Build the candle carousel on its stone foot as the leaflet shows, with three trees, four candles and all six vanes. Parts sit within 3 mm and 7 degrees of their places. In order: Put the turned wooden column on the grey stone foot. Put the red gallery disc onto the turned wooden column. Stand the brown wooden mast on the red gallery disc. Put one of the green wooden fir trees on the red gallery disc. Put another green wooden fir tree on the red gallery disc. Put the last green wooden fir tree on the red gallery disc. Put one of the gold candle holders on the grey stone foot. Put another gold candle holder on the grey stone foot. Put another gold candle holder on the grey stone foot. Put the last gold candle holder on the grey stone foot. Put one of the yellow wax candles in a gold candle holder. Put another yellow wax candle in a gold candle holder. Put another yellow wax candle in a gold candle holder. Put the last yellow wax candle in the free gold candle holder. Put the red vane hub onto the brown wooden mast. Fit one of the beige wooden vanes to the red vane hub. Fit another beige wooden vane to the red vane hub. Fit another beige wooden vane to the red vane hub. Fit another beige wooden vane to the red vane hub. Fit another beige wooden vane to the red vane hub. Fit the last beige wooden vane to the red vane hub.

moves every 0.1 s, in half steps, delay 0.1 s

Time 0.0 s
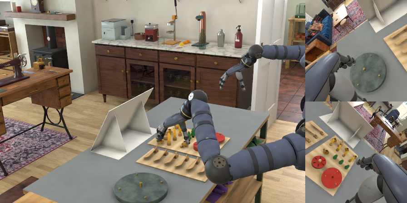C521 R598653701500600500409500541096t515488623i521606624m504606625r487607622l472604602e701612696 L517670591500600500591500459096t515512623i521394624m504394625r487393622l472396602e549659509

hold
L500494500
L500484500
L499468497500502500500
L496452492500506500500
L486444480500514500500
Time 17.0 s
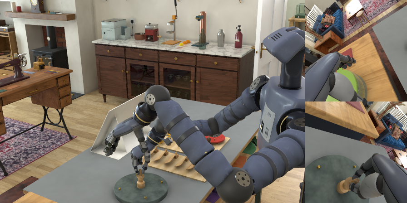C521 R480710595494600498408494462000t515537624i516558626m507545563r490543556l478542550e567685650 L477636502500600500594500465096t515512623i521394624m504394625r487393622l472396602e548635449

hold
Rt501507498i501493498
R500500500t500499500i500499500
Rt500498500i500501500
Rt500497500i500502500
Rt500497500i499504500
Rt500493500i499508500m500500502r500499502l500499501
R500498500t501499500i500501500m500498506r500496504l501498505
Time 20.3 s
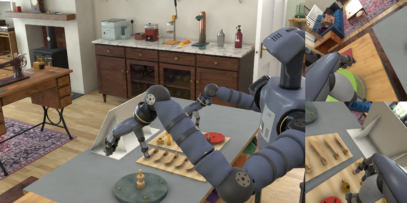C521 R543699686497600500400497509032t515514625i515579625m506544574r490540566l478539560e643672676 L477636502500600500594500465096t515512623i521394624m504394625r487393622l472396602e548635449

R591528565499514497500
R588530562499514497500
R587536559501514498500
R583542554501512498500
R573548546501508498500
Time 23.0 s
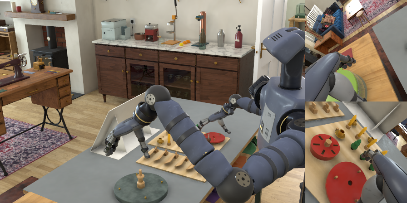C521 R578722710499600501403499525096t516465608i521628609m504628610r487628607l471620589e663678655 L477636502500600500594500465096t515512623i521394624m504394625r487393622l472396602e548635449

R500540500t500501500i500499500m500501500
R500528500t500503502i500498501m500499501
R500514500t500499499i500501500m500501500
Rt500503502i500498501m500499500
Rt500506504i500496502m500498500
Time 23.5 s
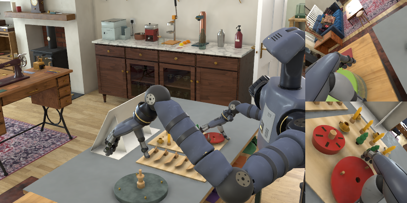C521 R578731710499600500403499525096t516469611i521626610m504627611r487627608l470622587e661681653 L477636502500600500594500465096t515512623i521394624m504394625r487393622l472396602e548635449

Rt500507505i500496503m500498501
Rt500503502i500499501r500495504l501496504
R500502500499500502500t500499500
Rt500499500r500495504l501496504
hold
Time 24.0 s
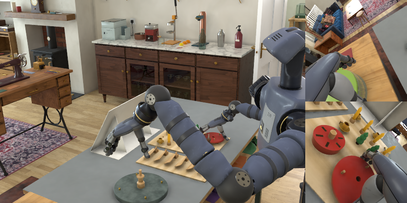C521 R578731710498600500403498525096t515473613i521623612m504626611r488623611l471619591e661681653 L477636502500600500594500465096t515512623i521394624m504394625r487393622l472396602e548635449

Rt500502501i500499501m500499501
Rt500503502
Rt500504502i500498501m500499501
Rt500504503i500497502m500498501r500499501l500499501
Rt499505503i500496503m500497502r500498501
Rt500506503i500496503m500496503r500497502l500498502
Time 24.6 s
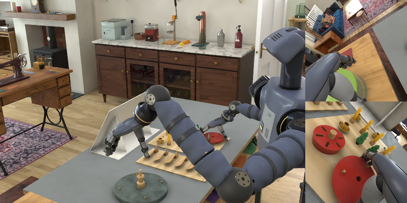C521 R578731710498600500403498525096t515477617i520620614m504623613r488620613l472617593e661681653 L477636502500600500594500465096t515512623i521394624m504394625r487393622l472396602e548635449

Ri500496502r500497502l500498502
Rt500506502i500495502l500497502
Ri500495503m500498501r500498501l500498502
Rt500505502i500495503r500499501
R500494500t500505502m500498501r500499501l500499501
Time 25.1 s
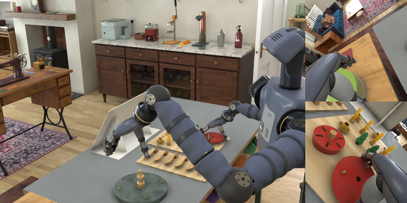C521 R578731710498600500403498525096t515480618i521619615m504619616r488617615l472614595e661681653 L477636502500600500594500465096t515512623i521394624m504394625r487393622l472396602e548635449

R500484500t500506502i500494503m500498501r500498501l500498502
R498468499i500494503m500498501r500498501
R497452497t501505502m500498501
R485436488t501505502i499494503m500499501r500499501l500499501
R464420476t501506502i499494503m500499501r500499501
